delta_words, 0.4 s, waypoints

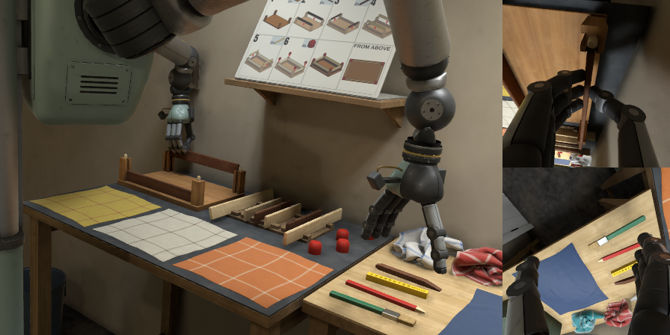R 290 312 826, 0 100 0, -47 0 88, 126, tips 0 -75 145, 23 74 147, 0 74 147, -23 74 147. L -196 373 1706, 12 97 -20, 60 9 80, 2, tips 0 11 144, 23 -9 146, 0 -9 147, -23 -9 146. Base. Camera 480, 2 24 97, 100 -9 0

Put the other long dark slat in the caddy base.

R right 0 tipaway 0 L down 10 tipaway 0 close 2t500481491i500509496m500512495r500512494 B500500500
